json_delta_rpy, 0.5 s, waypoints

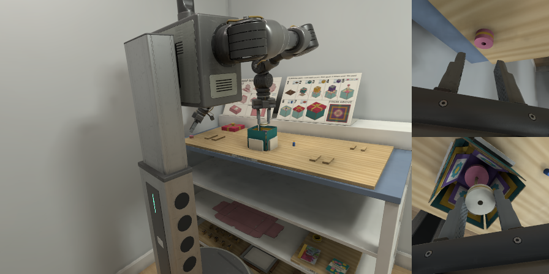R 482 5 152, 0 0 -100, 79 -62 0, 39. L 347 481 71, -47 33 -82, -58 -82 0, 42. Base. Camera -465 -725 416, 59 76 -27, 78 -62 -8

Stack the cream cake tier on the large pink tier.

{"right": {"position": {"x": -6.5, "y": 4.1, "z": -29.6}, "grip": 0.24}, "left": {"position": {"x": -0.1, "y": 0.0, "z": -20.7}}}
